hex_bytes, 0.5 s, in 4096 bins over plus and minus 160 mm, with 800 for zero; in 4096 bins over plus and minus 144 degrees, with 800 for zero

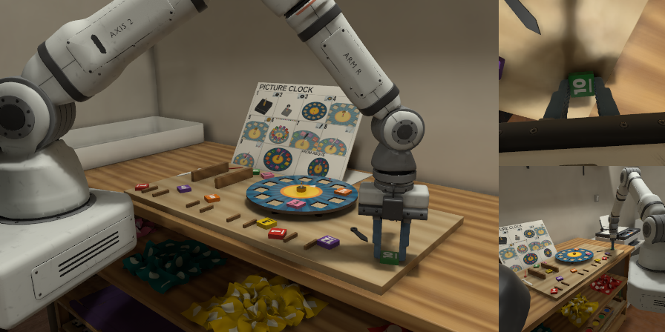R 239 365 719, 1 100 0, 95 0 -30, 31. Base. Camera 1201, -1 27 96, 100 3 0

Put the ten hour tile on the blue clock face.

A036784BC7FE8008B9CF0800800800
